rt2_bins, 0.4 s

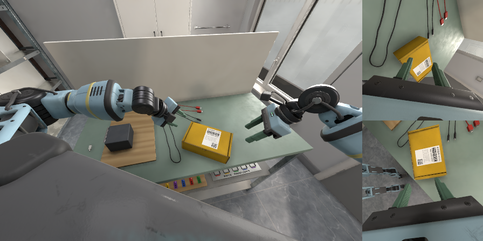R 483 -127 1056, 0 47 -88, 100 0 0, 61. L 483 165 1030, 50 -40 -77, 60 -48 64, 50. Base. Camera 115 27 1425, 66 23 -71, 33 -94 0

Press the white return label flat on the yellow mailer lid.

1 128 128 128 128 128 128 114 128 128 128 128 128 128 139 128 128 128
